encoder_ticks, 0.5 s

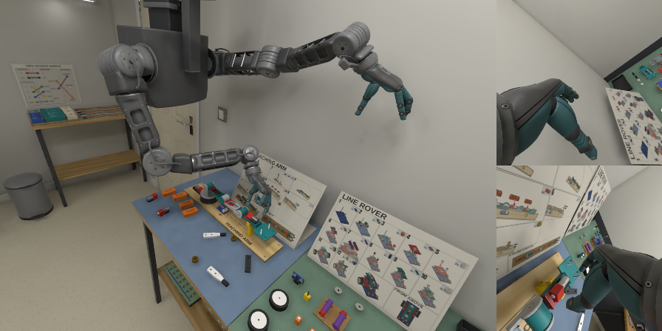R joints 18 3 -53 85 -28 -89 45, 480 -39 1004, -2 -43 -90, 100 -4 -1, 42, tips 15 8 124, 15 86 125, 6 43 75, -10 41 66. L joints 95 -7 -63 27 34 -73 27, 790 54 1452, 14 25 -96, -99 2 -14, 96, tips 15 12 123, 21 -106 124, 4 -106 125, -13 -107 122. Torso joints 623. Base. Camera 771 -719 1591, -40 78 -47, 86 50 10
2248,2079,1450,3020,1734,1036,2555,42,15,8,124,15,86,125,6,43,75,-10,41,66,3131,1967,1330,2358,2438,1212,2361,96,15,12,123,21,-106,124,4,-106,125,-13,-107,122,623,0,0,2048

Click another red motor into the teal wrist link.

2304,2017,1421,2906,1724,930,2657,41,15,8,125,15,86,125,6,43,75,-10,41,67,3132,1966,1330,2357,2438,1213,2360,96,15,12,123,21,-106,124,4,-106,125,-13,-107,122,623,0,0,2048
